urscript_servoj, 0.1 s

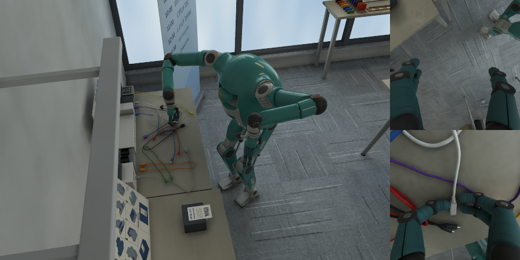R joints 58 74 -56 120 74 -79 -156, 380 -266 751, -6 4 -100, -82 -58 3, 16, tips 0 -17 129, 12 15 131, -12 16 131. L joints 83 122 -60 126 -68 82 -122, 331 422 995, 1 1 -100, -86 -51 -1, 126, tips 0 75 145, 12 -74 147, -12 -74 147. Torso joints 430. Base. Camera 1191 1276 2312, -39 -62 -69, -82 57 -5
servoj([1.0159, 1.2844, -0.9820, 2.0918, 1.2966, -1.3760, -2.7276]) # right
rq_move(223) # right
set_thumb([0.000, -0.017, 0.129]) # right
set_index([0.012, 0.015, 0.131]) # right
set_middle([-0.012, 0.016, 0.131]) # right
servoj([1.4542, 2.1276, -1.0465, 2.1989, -1.1914, 1.4338, -2.1217]) # left
rq_move(0) # left
set_thumb([0.000, 0.075, 0.145]) # left
set_index([0.012, -0.074, 0.147]) # left
set_middle([-0.012, -0.074, 0.147]) # left
set_torso([0.430])
set_base([0.000, 0.000, 0.0000])

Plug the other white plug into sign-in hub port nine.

servoj([1.0088, 1.2847, -0.9852, 2.0889, 1.2902, -1.3690, -2.7310]) # right
rq_move(240) # right
set_thumb([0.000, -0.013, 0.129]) # right
set_index([0.012, 0.010, 0.131]) # right
set_middle([-0.012, 0.011, 0.131]) # right
set_base([0.000, 0.000, 0.0002])
